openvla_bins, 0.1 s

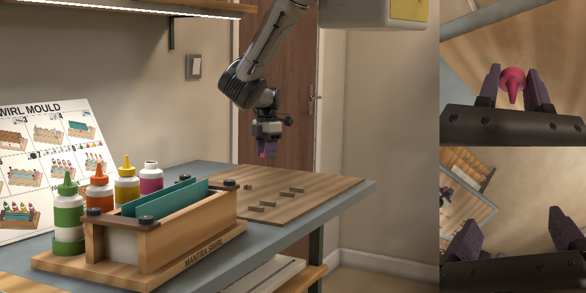R 505 -480 2019, 0 99 16, 92 -6 38, 94. L 148 20 1863, -1 99 17, 49 15 -86, 35. Base. Camera 388, 0 -99 -16

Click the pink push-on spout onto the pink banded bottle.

128 128 128 128 128 128 255 118 126 110 128 121 126 73 128 128 128
